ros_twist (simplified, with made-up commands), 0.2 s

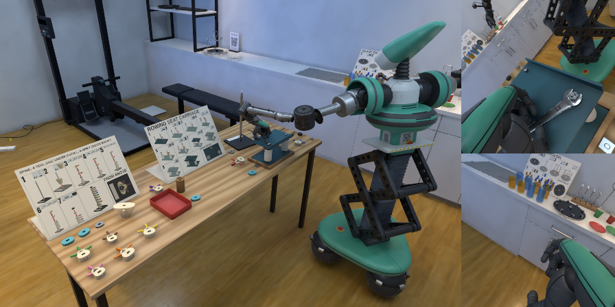R 546 -363 169, 27 22 -94, 64 -77 1, 34, tips 16 13 110, 15 80 110, 6 44 74, -10 40 66, -21 39 60. L 310 601 117, -1 0 -100, -11 99 0, 9, tips 18 -30 106, 18 -64 107, 7 -43 74, -10 -40 66, -21 -39 60. Base. Camera -1167 1261 940, 83 -27 -49, -30 -95 1

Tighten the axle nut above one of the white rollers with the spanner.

right_twist: {linear: {x: 0.000, y: 0.000, z: 0.000}, angular: {x: 0.00, y: 0.00, z: 0.00}}
right_gripper: {position: 0.034}
right_thumb: {thumb_x: 0.000, thumb_y: 0.000, thumb_z: 0.000}
right_index: {index_x: 0.000, index_y: 0.000, index_z: 0.000}
right_middle: {middle_x: 0.000, middle_y: 0.000, middle_z: 0.000}
right_ring: {ring_x: 0.000, ring_y: 0.000, ring_z: 0.000}
right_little: {little_x: 0.000, little_y: 0.000, little_z: 0.000}
left_twist: {linear: {x: 0.001, y: -0.022, z: -0.001}, angular: {x: -0.01, y: -0.01, z: -0.28}}
left_gripper: {position: 0.009}
left_thumb: {thumb_x: 0.000, thumb_y: 0.000, thumb_z: 0.000}
left_index: {index_x: 0.000, index_y: 0.000, index_z: 0.000}
left_middle: {middle_x: 0.000, middle_y: 0.000, middle_z: 0.000}
left_ring: {ring_x: 0.000, ring_y: 0.000, ring_z: 0.000}
left_little: {little_x: 0.000, little_y: 0.000, little_z: 0.000}
cmd_vel: {linear: {x: 0.000, y: 0.000}, angular: {z: 0.00}}
